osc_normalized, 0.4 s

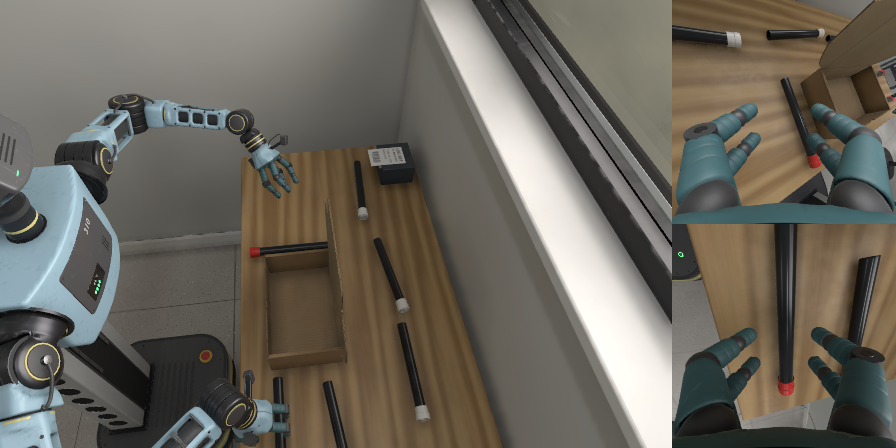R 434 -293 826, 26 0 -97, 97 1 26, 56, tips 19 -36 131, 19 36 131, -19 36 131, -19 -36 131. L 510 333 913, 49 -56 -67, -33 -83 45, 54, tips 19 35 131, 19 -35 131, -19 -35 131, -19 35 131. Base. Camera 554 -543 1879, 7 60 -80, 99 -12 0

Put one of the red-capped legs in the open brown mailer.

[0.000, 0.000, 0.000, 0.000, 0.000, 0.000, -0.01, 0.000, 0.000, 0.000, 0.000, 0.000, 0.000, 0.000, 0.000, 0.000, 0.000, 0.000, 0.000, 0.036, -0.282, -0.213, 0.254, 0.194, 0.147, 0.00, 0.000, 0.000, 0.000, 0.000, 0.000, 0.000, 0.000, 0.000, 0.000, 0.000, 0.000, 0.000, 0.000, 0.000, 0.000]
